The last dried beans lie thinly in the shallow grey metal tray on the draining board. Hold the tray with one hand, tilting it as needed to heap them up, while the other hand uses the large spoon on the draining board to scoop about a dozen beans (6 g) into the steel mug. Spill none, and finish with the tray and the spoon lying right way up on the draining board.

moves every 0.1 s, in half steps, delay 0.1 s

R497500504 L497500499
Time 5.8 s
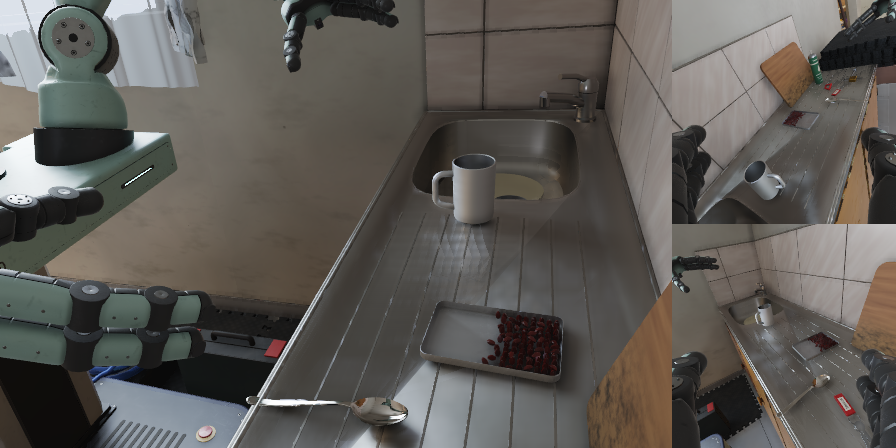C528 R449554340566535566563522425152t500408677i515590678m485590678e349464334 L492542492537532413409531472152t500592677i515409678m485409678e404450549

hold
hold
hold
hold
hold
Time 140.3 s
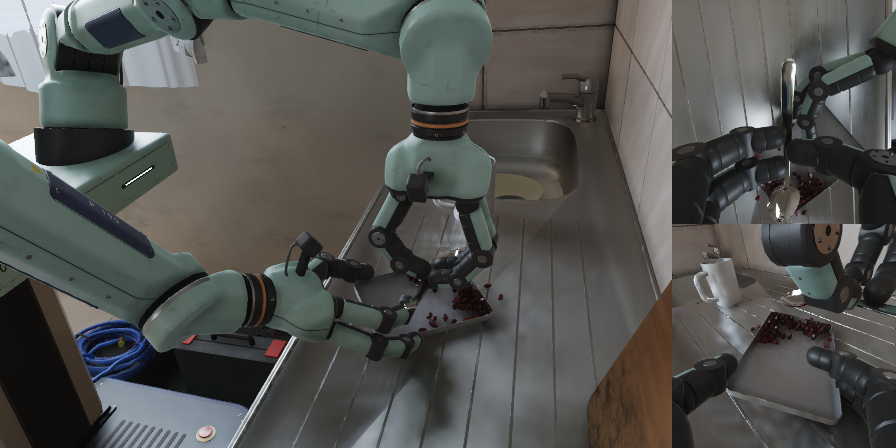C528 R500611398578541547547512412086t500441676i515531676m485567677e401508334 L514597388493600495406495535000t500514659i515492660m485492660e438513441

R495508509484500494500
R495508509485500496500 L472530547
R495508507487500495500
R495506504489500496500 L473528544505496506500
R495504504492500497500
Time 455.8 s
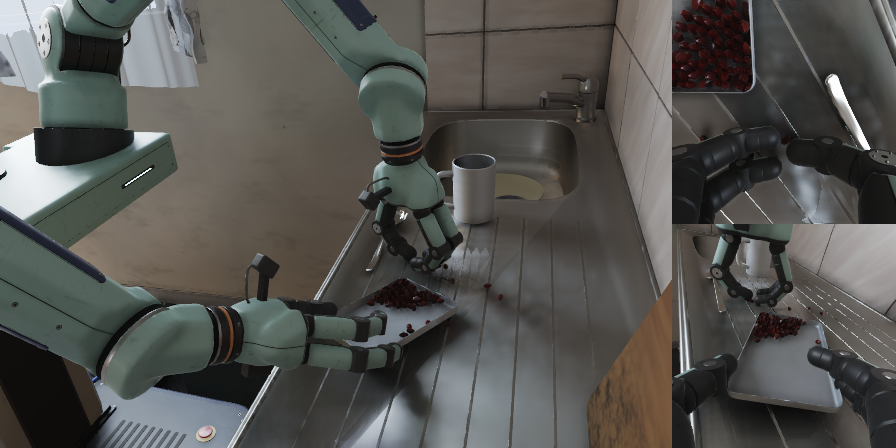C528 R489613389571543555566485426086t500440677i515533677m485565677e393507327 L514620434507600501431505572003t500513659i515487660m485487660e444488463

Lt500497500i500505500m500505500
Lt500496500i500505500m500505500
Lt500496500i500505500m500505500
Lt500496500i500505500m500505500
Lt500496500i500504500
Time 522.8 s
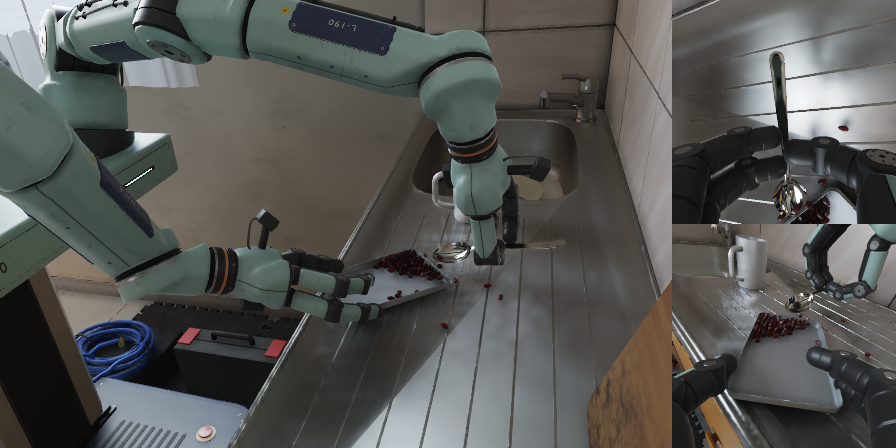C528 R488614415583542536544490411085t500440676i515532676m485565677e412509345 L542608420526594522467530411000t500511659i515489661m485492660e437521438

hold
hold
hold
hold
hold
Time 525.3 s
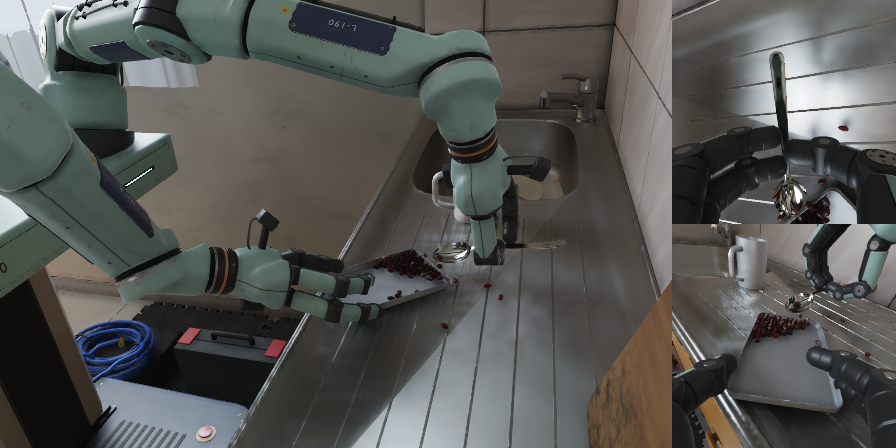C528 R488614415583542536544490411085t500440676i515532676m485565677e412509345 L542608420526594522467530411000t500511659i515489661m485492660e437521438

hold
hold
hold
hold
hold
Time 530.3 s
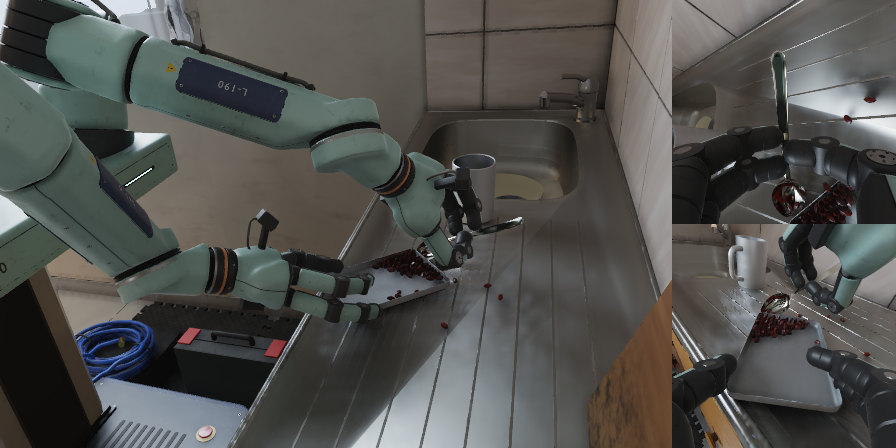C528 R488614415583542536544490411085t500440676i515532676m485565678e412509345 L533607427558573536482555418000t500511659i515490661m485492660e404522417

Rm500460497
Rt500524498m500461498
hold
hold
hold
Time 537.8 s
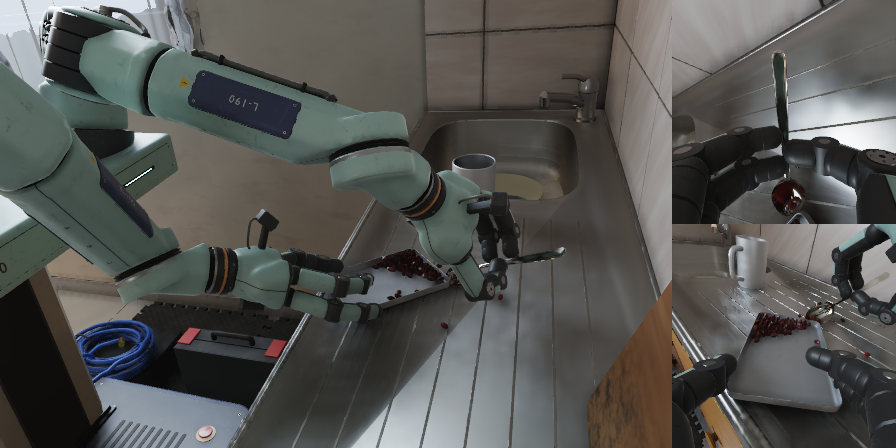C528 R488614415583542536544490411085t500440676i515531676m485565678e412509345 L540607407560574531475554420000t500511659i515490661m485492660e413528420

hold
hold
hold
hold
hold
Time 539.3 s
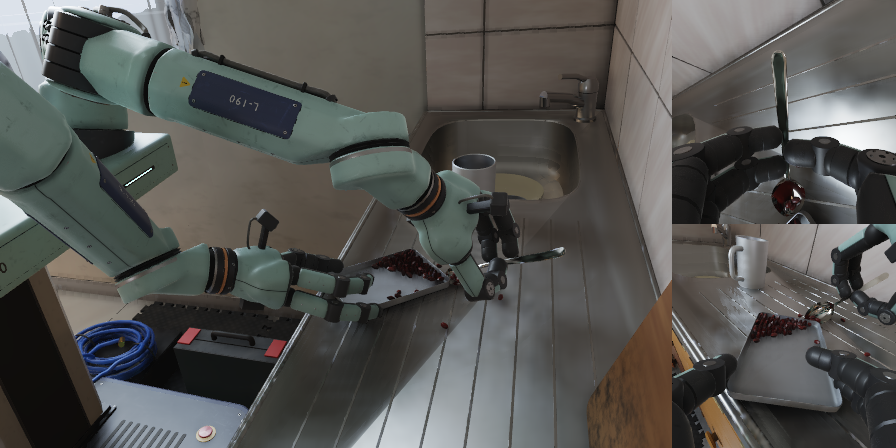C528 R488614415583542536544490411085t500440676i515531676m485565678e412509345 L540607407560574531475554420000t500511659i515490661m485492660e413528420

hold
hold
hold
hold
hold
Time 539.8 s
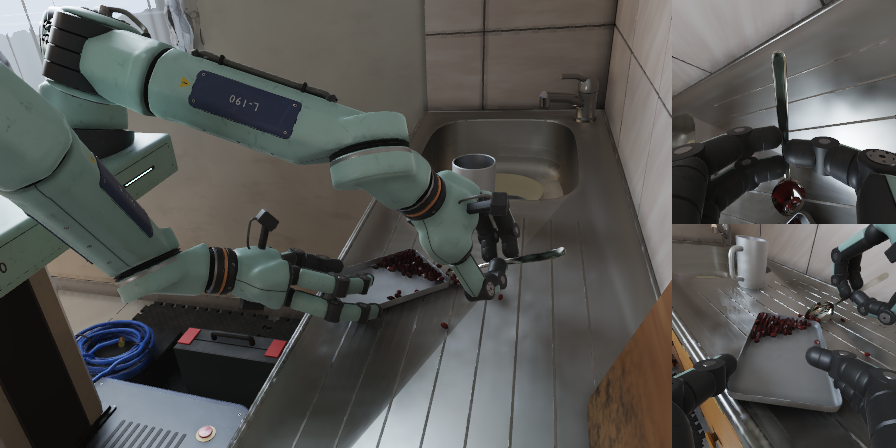C528 R488614415583542536544490411085t500440676i515531676m485565678e412509345 L540607407560574531475554420000t500511659i515490661m485492660e413528420

hold
hold
hold
hold
hold
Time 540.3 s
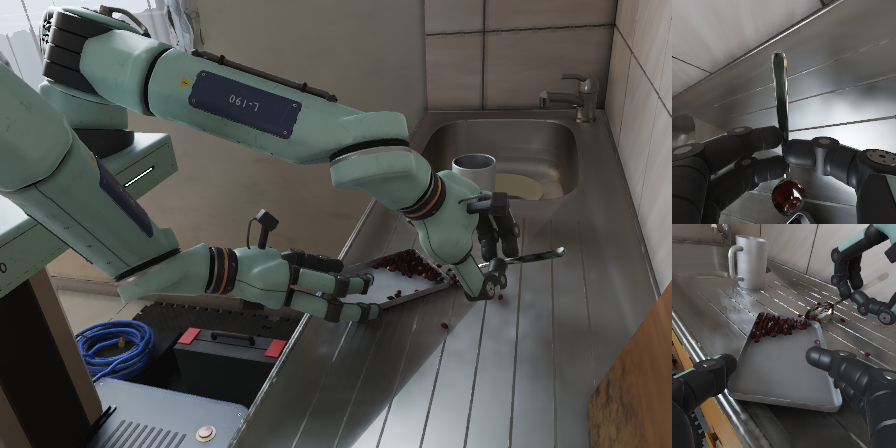C528 R488614415583542536544490411085t500440676i515531676m485565678e412509345 L540607407560574531475554420000t500511659i515490661m485492660e413528420

hold
hold
hold
hold
hold
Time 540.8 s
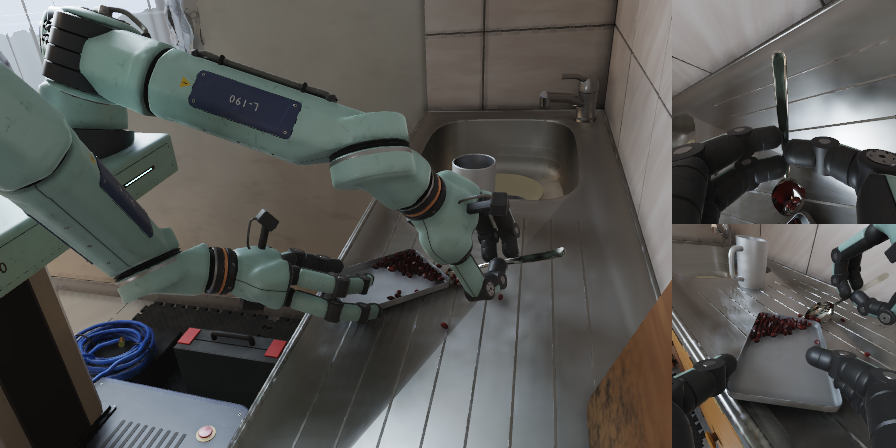C528 R488614415583542536544490411085t500440676i515531676m485565678e412509345 L540607407560574531475554420000t500511659i515490661m485492660e413528420

hold
hold
hold
hold
hold
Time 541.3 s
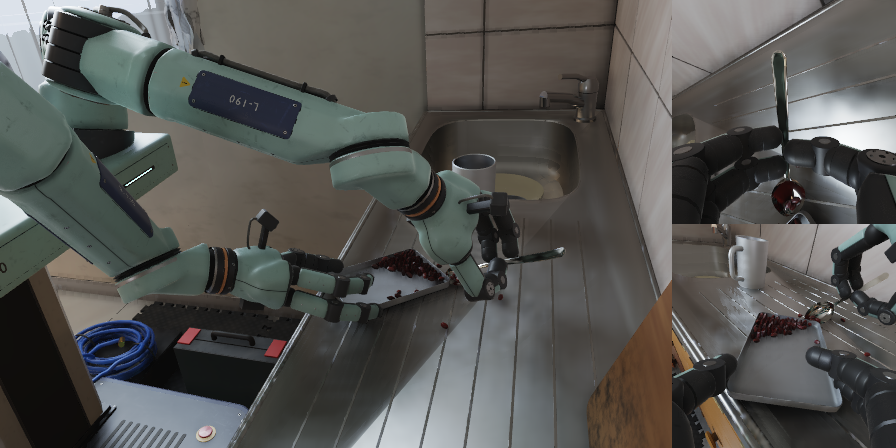C528 R488614415583542536544490411085t500440676i515531676m485565678e412509345 L540607407560574531475554420000t500511659i515490661m485492660e413528420

hold
hold
hold
hold
hold
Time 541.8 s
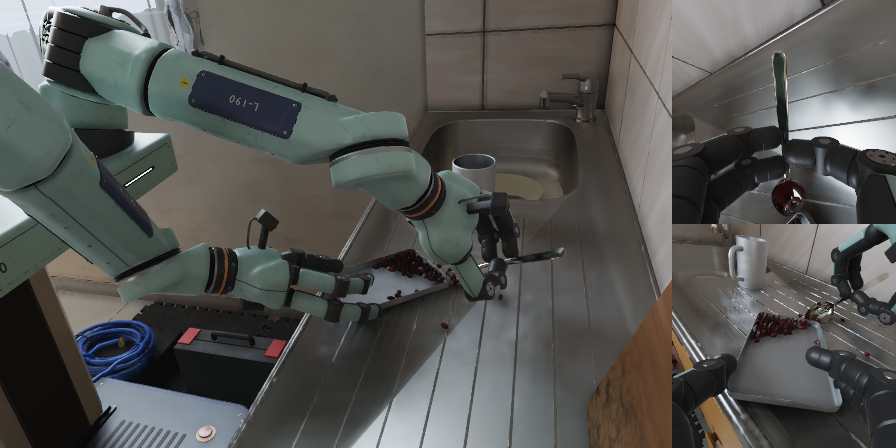C528 R488614415583542536544490411085t500440676i515531676m485565678e412509345 L540607407560574531475554420000t500511659i515490661m485492660e413528420

hold
hold
hold
hold
hold
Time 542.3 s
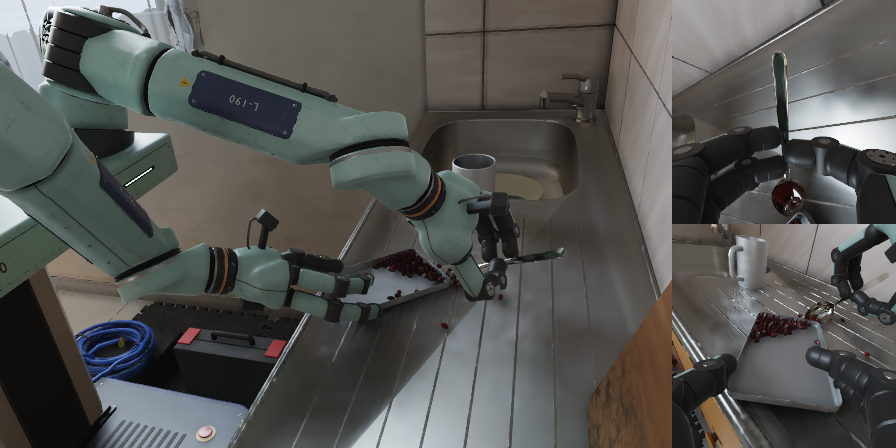C528 R488614415583542536544490411085t500440676i515531676m485565678e412509345 L540607407560574531475554420000t500511659i515490661m485492660e413528420

L499502512498498505500
L502506517497498512500
L505508524495496518500
L505512533493494521500
L504514540493496523500
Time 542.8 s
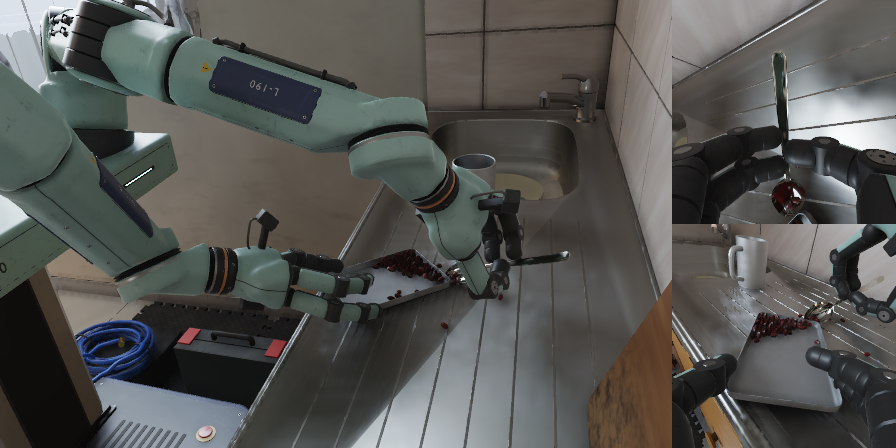C528 R488614415583542536544490411085t500440676i515531676m485565678e412509345 L542608408551581529470548418000t500511659i515490661m485492660e422526425

L501512548496496524500
L501506553498498519500
L498500561499498512500
L491502564500498504500
L484500559500498500500
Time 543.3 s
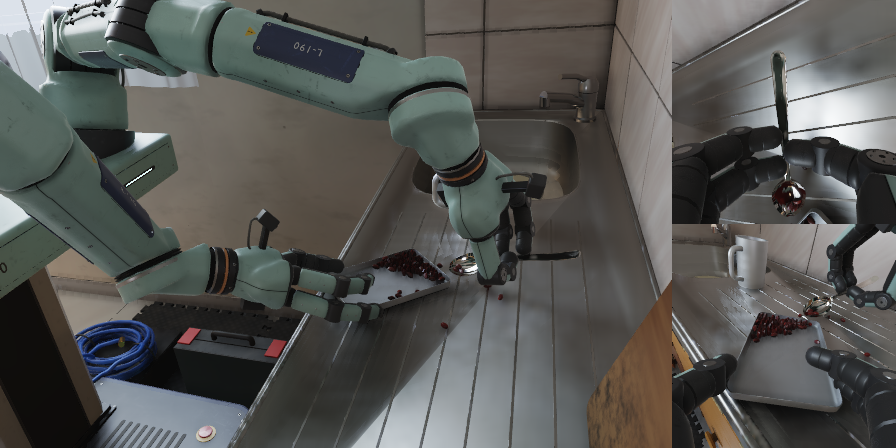C528 R488614415583542536544490411085t500440676i515531676m485565678e412509345 L544606411542588523462540417000t500511659i515489661m485492660e429521431

L475502544502498499500e522532509
L469502524e518538509
Rm500462497 L467506514502500504500
L473502513500502509500
L483502515500502513500
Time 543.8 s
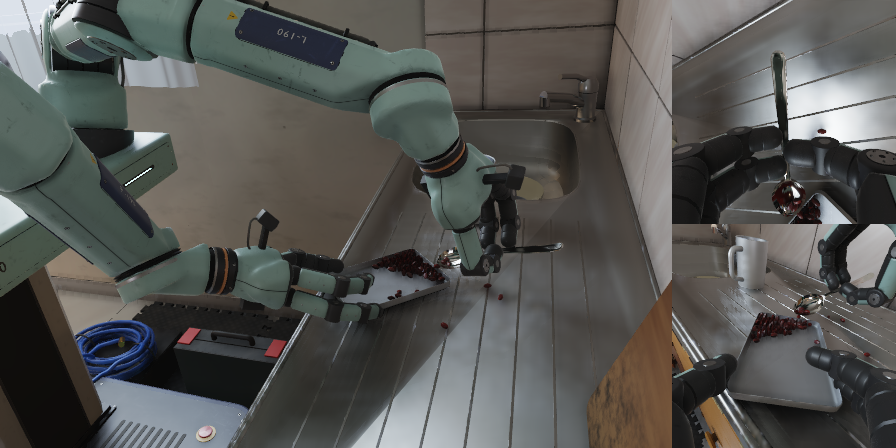C528 R488614415583542536544490411085t500440676i515531676m485565678e412509345 L539606413542588521459539418000t500511659i515489661m485492660e423516428

L491502522500502513500
L493504523499502512500
hold
L491506522
hold
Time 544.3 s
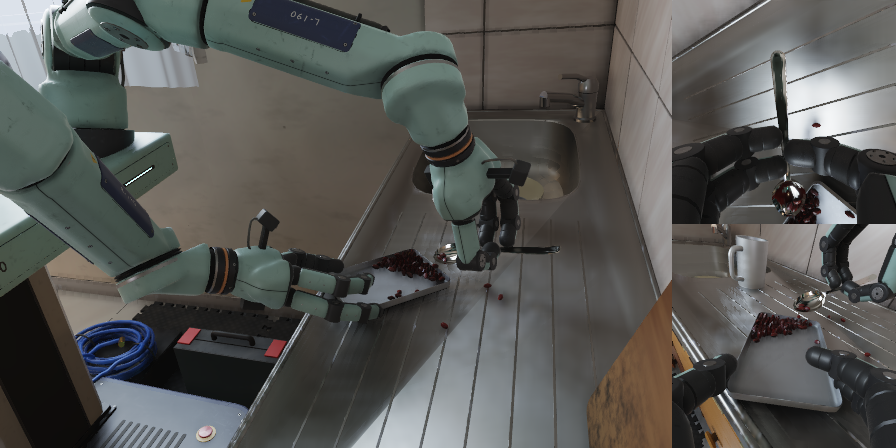C528 R488614415583542536544490411085t500440676i515531676m485565678e412509345 L539605413536591519454535419000t500511659i515489661m485492660e427514431

hold
hold
hold
L491506522
hold
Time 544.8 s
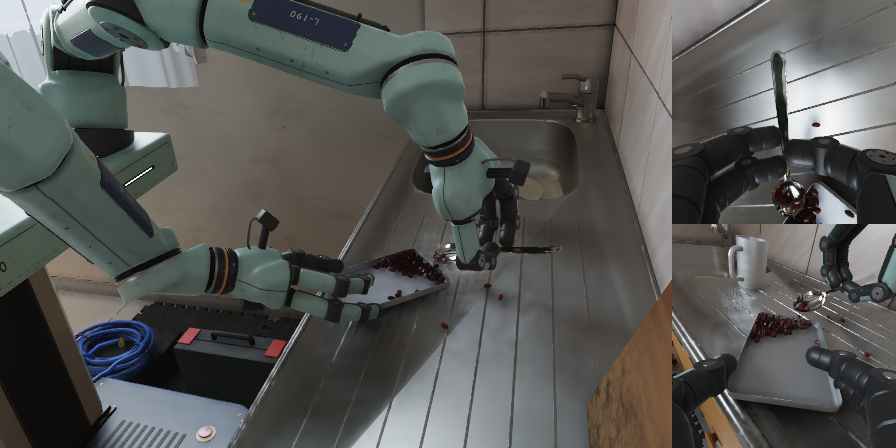C528 R488614415583542536544490411085t500440676i515531676m485565678e412509345 L539605413536591519454535419000t500511659i515489661m485492660e427514431

L493506521
hold
L491508522
hold
hold
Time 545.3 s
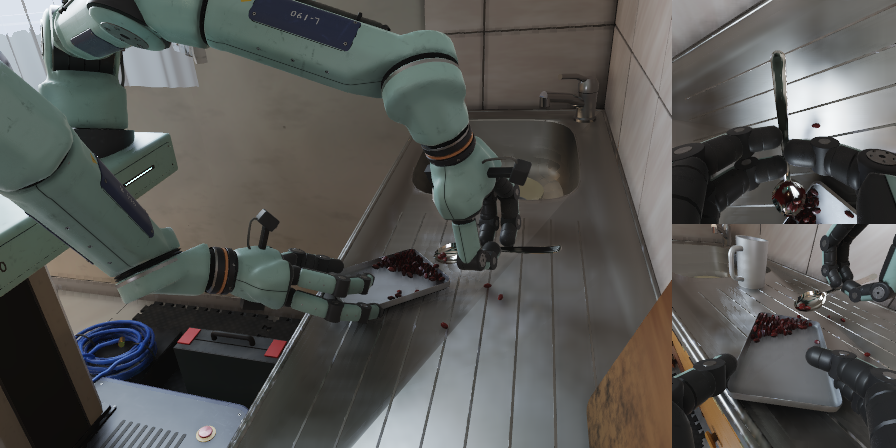C528 R488614415583542536544490411085t500440676i515531676m485565678e412509345 L539605412536591519454535419000t500511659i515489661m485492660e427514431

hold
hold
hold
hold
hold
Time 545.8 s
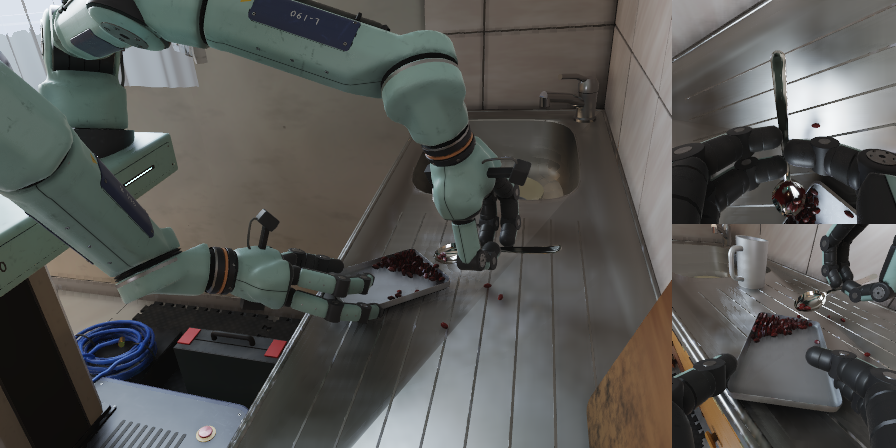C528 R488614415583542536544490411085t500440676i515531676m485565678e412509345 L539605412536591519454535419000t500511659i515489661m485492660e427514431

hold
hold
hold
hold
hold
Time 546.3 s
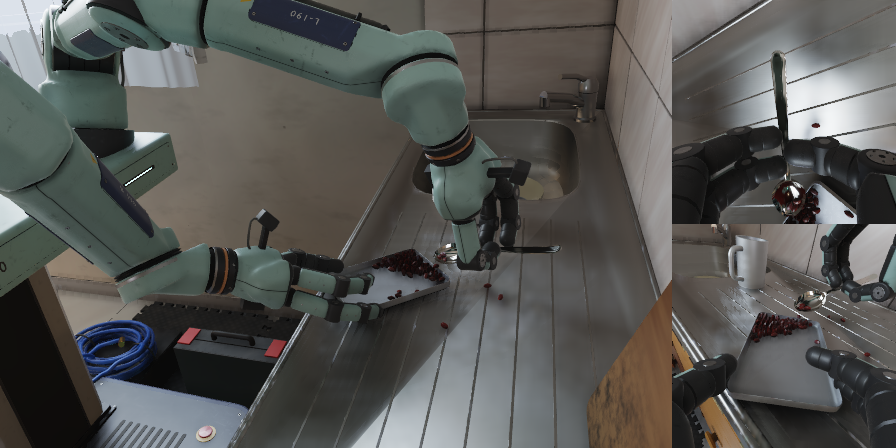C528 R488614415583542536544490411085t500440676i515531676m485565678e412509345 L539605412536591519454535419000t500511659i515489661m485492660e427514431

hold
hold
hold
hold
hold
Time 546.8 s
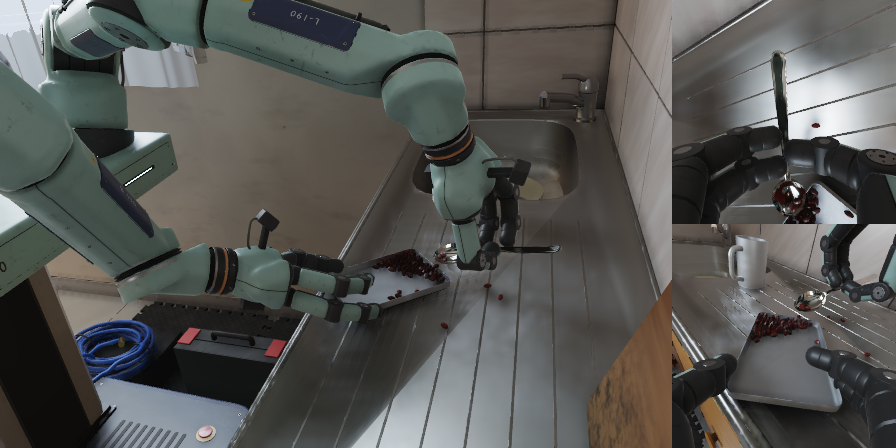C528 R488614415583542536544490411085t500440676i515531676m485565678e412509345 L539605412536591519454535419000t500511659i515489661m485492660e427514431

hold
hold
hold
hold
hold
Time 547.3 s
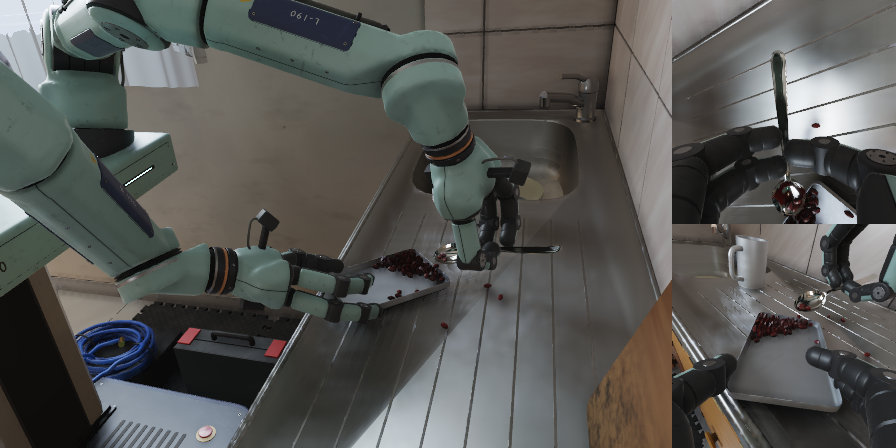C528 R488614415583542536544490411085t500440676i515531676m485565678e412509345 L539605412536591519454535419000t500511659i515489661m485492660e427514431

hold
hold
hold
hold
hold
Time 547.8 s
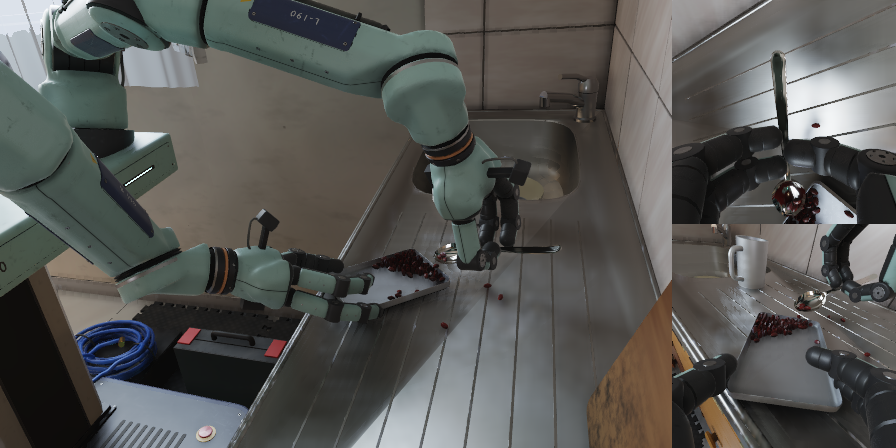C528 R488614415583542536544490411085t500440676i515531676m485565678e412509345 L539605412536591519454535419000t500511659i515489661m485492660e427514431

hold
hold
hold
hold
hold
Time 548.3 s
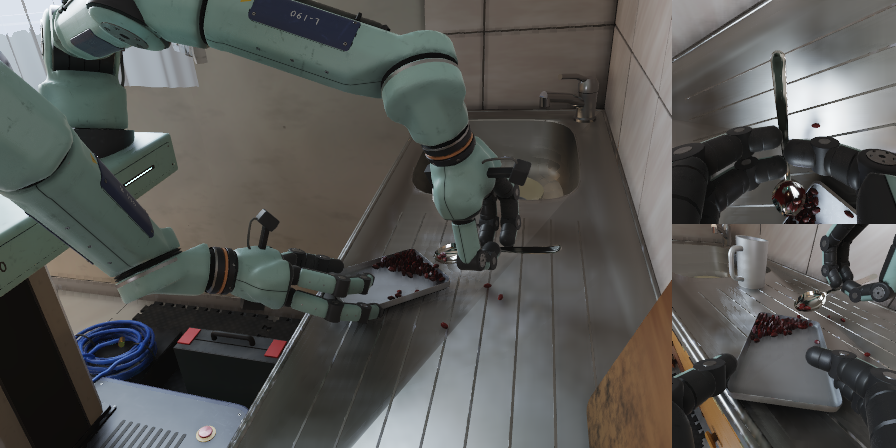C528 R488614415583542536544490411085t500440676i515531676m485565678e412509345 L539605412536591519454535419000t500511659i515489661m485492660e427514431

hold
R499502503502502499500 L495508518502500499500
R502502504502504499500 L503508512504504498500
R504502505500508500500e518508523 L512510505504508498500
R509500505500512500500e525502537 L516512506504512498500
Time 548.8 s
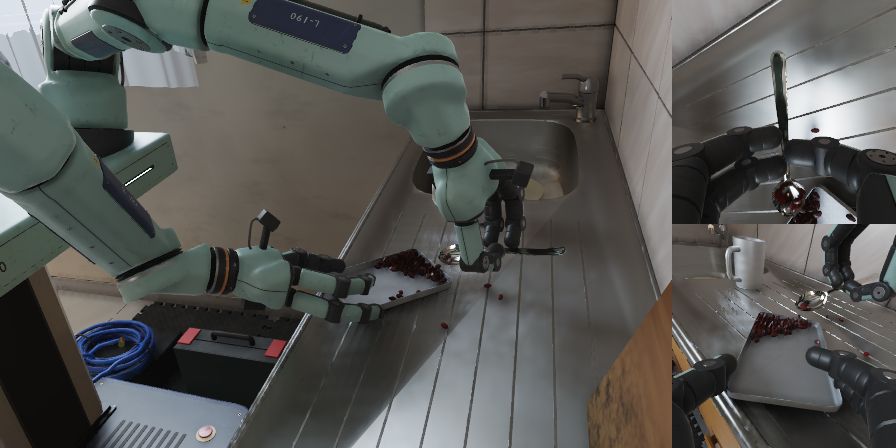C528 R489614415584541535542491410085t500440676i515531676m485565678e412510346 L541604411539590518451537421000t500511659i515489661m485492660e428515431

R513500505500516500500e531500545 L519514506504514498500
R515500504499518498500e533502549 L518512505503514496500
R515502504499518498500e531504550 L517516512504512498500
R515502504500518500500e526504549 L514520515504512498500
R514500502500518500500e523504542 L506518522503510492500
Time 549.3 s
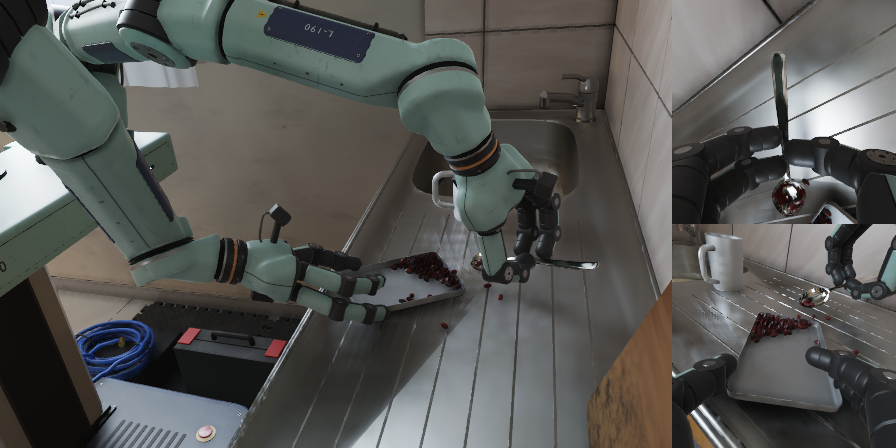C528 R493614415589541522528490405085t500440676i515531676m485565678e419507357 L549604403545589513441540430000t500511659i515489661m485492660e433521434

R511500504500516500500e520508537 L497516521502506486500
R508500503498516501500e518508536 L492510515499504480500
R510502502498516501500 L490512512499504476500
R512500503500516500500 L490510507498504474500
R512500503499514498500 L490508503498504479500
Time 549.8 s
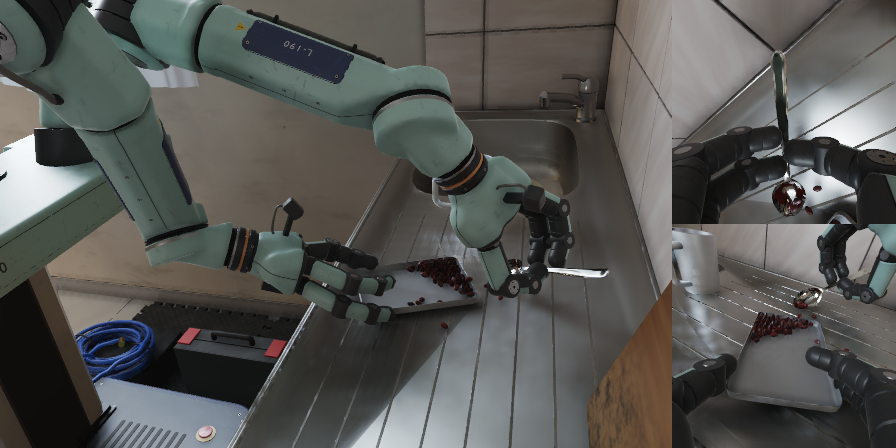C528 R498614415591542507512491401085t500440676i515531676m485565678e424506370 L551605398562578506443550436000t500511659i515489661m485492660e424520428

R512500503499514498500 L492506502499502485500
R509502505500512500500 L490504503
R502502504500508500500 L486502503
R499500503 L483498502
L481498502
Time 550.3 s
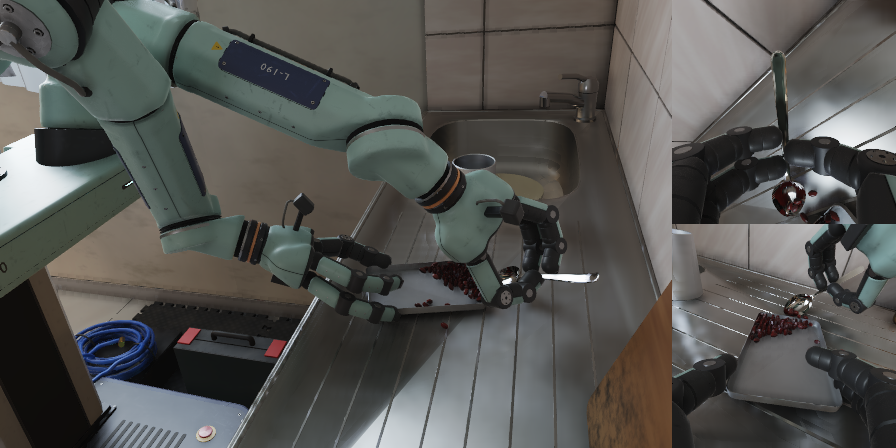C528 R500614415591541500504490401085t500440676i515531676m485565678e426506375 L549607397567574505445554436000t500511659i515489661m485492660e419520424

L481498502
L484498503
L486496503
L489498505
L493498504
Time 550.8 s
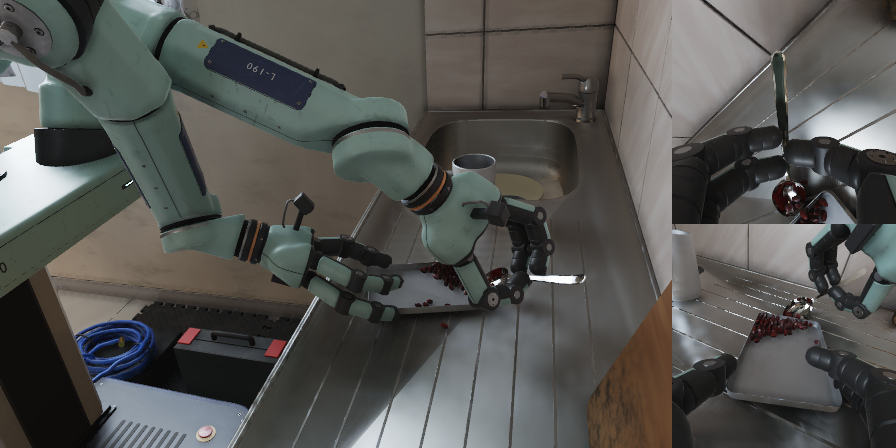C528 R500614415591541500504490401085t500440676i515531676m485565678e426506375 L545607397567574505445554436000t500511659i515489661m485492660e416518423

Rm500463496
hold
hold
Ri500501500m500466497
Rt500524499m500467498
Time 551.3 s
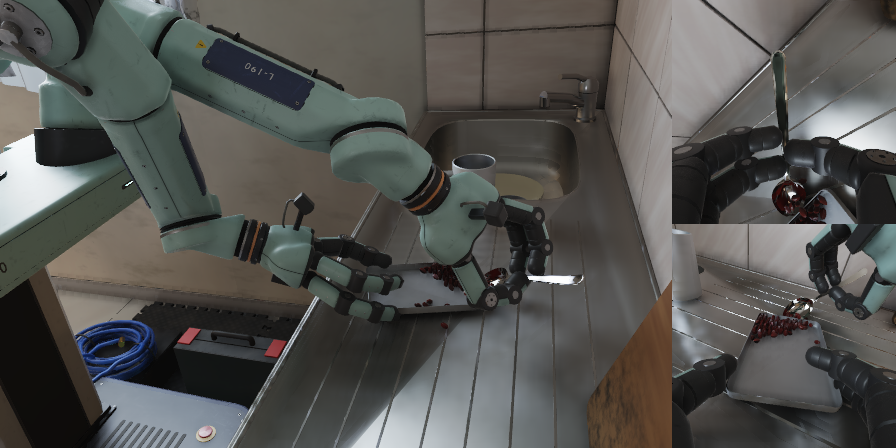C528 R500614415591541500504490401085t500440676i515531676m485565678e426506375 L545607397567574505445554436000t500511659i515489661m485492660e415518423

L496496502
Rm500464497
hold
hold
hold
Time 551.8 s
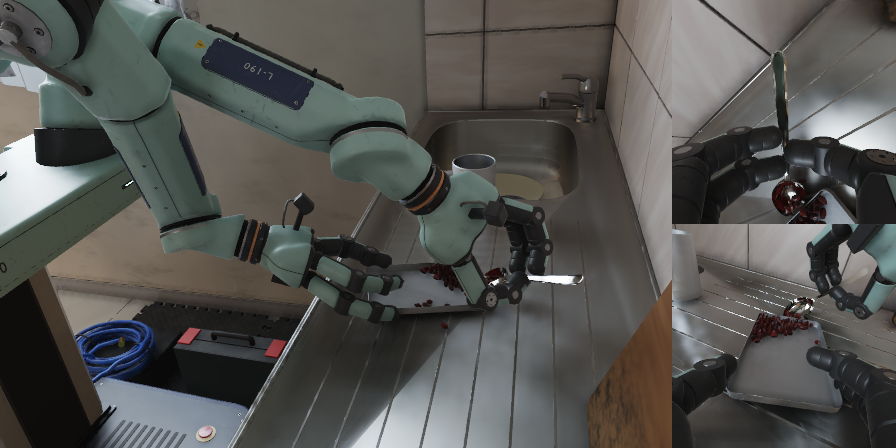C528 R500614415591541500504490401086t500440676i515532676m485565678e426506375 L545606397567574505445554436000t500511659i515489661m485492660e415518423

hold
hold
R496502502
hold
hold
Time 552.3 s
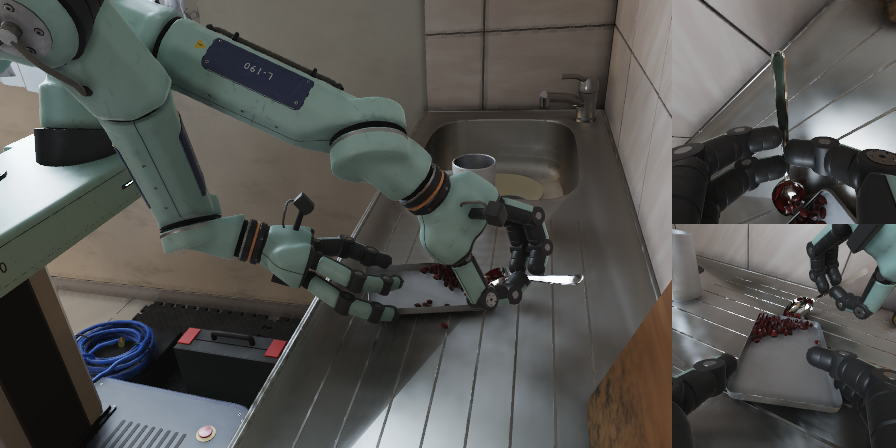C528 R500614415591541500504490401086t500440676i515532676m485565678e426506375 L545606397567574505445554436000t500511659i515489661m485492660e415518423

hold
hold
hold
hold
hold
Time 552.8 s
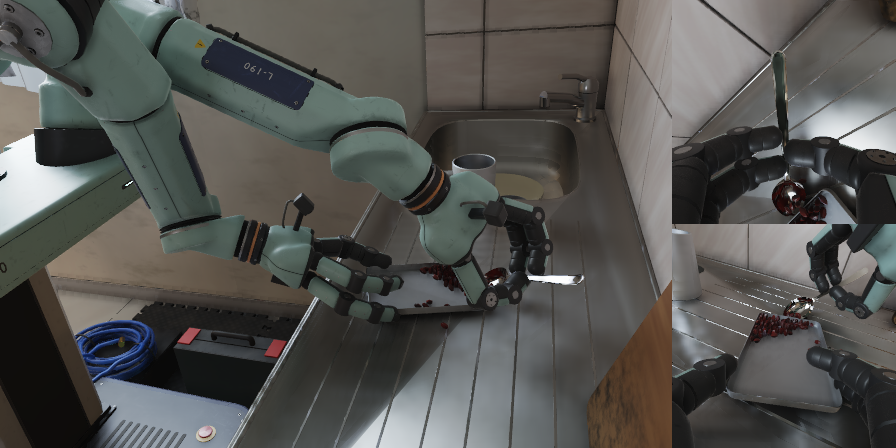C528 R500614415591541500504490401086t500440676i515532676m485565678e426506375 L545606397567574505445554436000t500511659i515489661m485492660e415518423

hold
hold
hold
hold
hold
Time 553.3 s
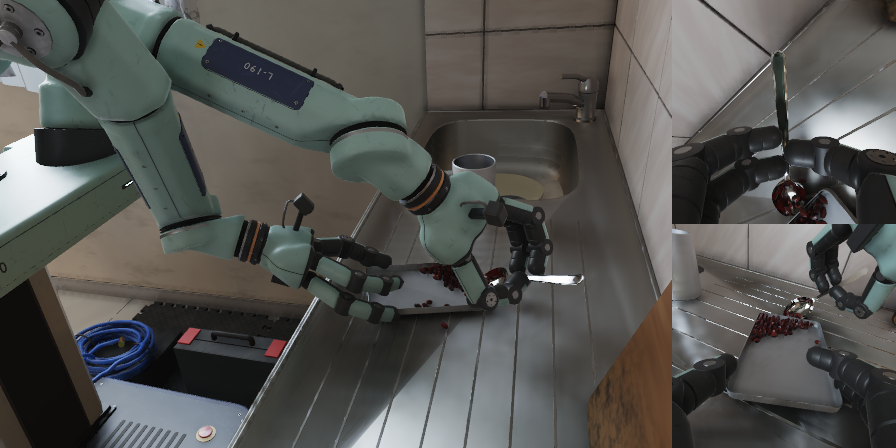C528 R500614415591541500504490401086t500440676i515532676m485565678e426506375 L545606397567574505445554436000t500511659i515489661m485492660e415518423

hold
hold
hold
hold
hold
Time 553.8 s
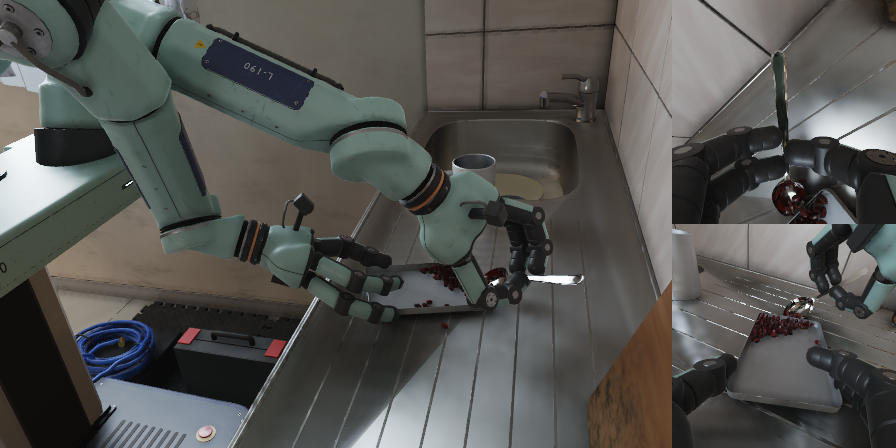C528 R500614415591541500504490401086t500440676i515532676m485565678e426506375 L545606397567574505445554436000t500511659i515489661m485492660e415518423

hold
hold
hold
hold
hold
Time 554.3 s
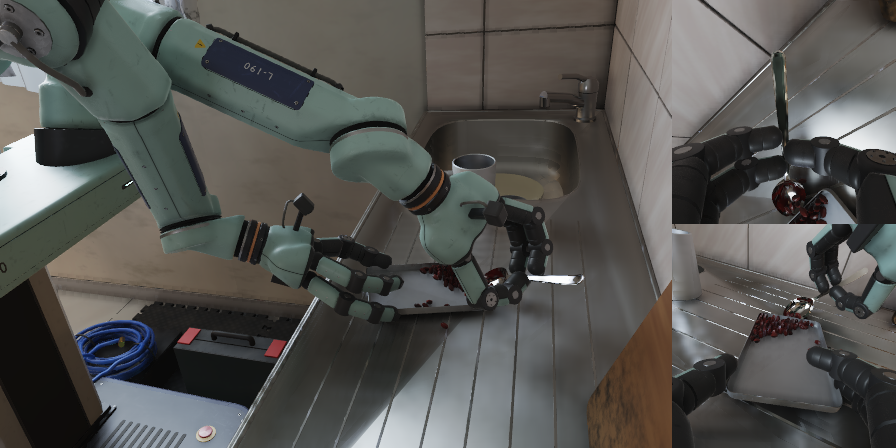C528 R500614415591541500504490401086t500440676i515532676m485565678e426506375 L545606397567574505445554436000t500511659i515489661m485492660e415518423

hold
hold
hold
hold
hold
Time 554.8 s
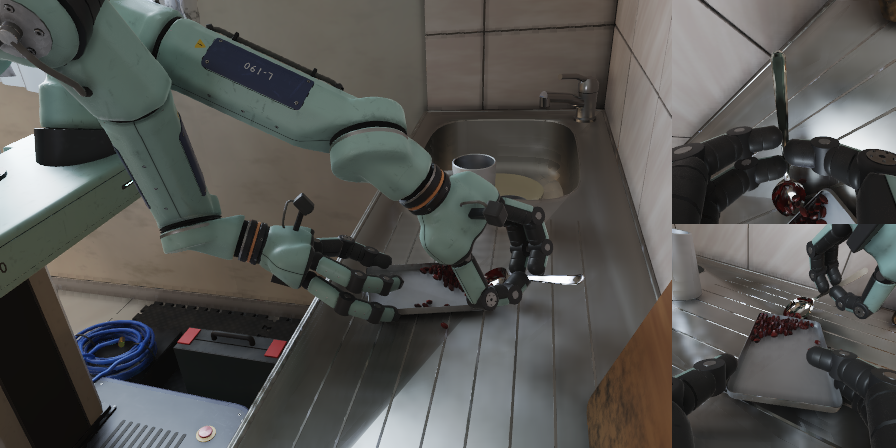C528 R500614415591541500504490401086t500440676i515532676m485565678e426506375 L545606397567574505445554436000t500511659i515489661m485492660e415518423

hold
hold
hold
hold
hold
